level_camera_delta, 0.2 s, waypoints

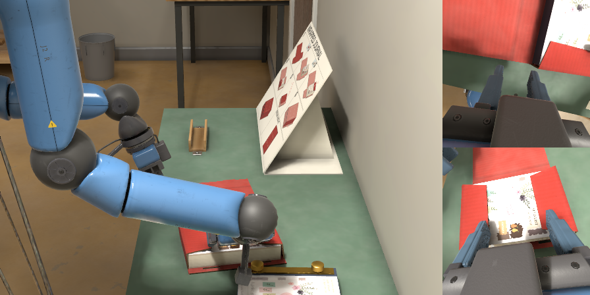R 23 736 1184, -12 63 77, 99 -1 16, 88. L -120 728 1319, 38 92 -13, 18 -21 -96, 39. Base. Camera 792, 0 42 91, 100 1 0

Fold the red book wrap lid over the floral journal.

R498508500497500501500 L540500580504499497515 B500500500
